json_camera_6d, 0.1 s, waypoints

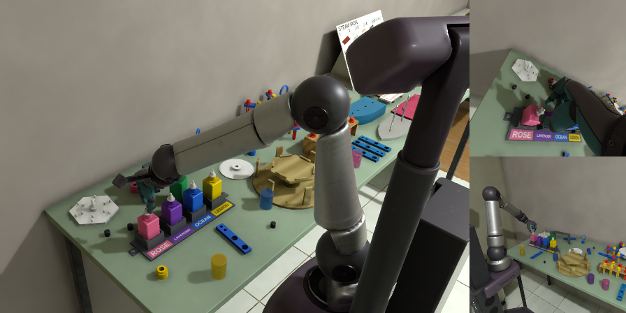R -222 120 1134, -8 80 59, -49 -55 68, 12, tips 15 28 124, 15 67 125, 6 44 68, -10 42 59, -22 41 53. Base. Camera 880, 5 -83 -56
{"arm": {"position": [-0.222, 0.120, 1.134], "rotation": [-0.868, 0.237, -0.436, -0.490, -0.550, 0.677], "gripper": 0.012, "thumb": [0.015, 0.028, 0.124], "index": [0.015, 0.067, 0.125], "middle": [0.006, 0.044, 0.068], "ring": [-0.010, 0.042, 0.059], "little": [-0.022, 0.041, 0.053]}, "base": [0.000, 0.000, 0.000]}

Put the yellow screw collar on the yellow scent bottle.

{"arm": {"position": [-0.219, 0.109, 1.126], "rotation": [-0.870, 0.236, -0.433, -0.487, -0.550, 0.679], "gripper": 0.012, "thumb": [0.015, 0.028, 0.125], "index": [0.015, 0.066, 0.126], "middle": [0.006, 0.044, 0.074], "ring": [-0.010, 0.042, 0.064], "little": [-0.022, 0.041, 0.058]}, "base": [0.000, 0.000, 0.000]}
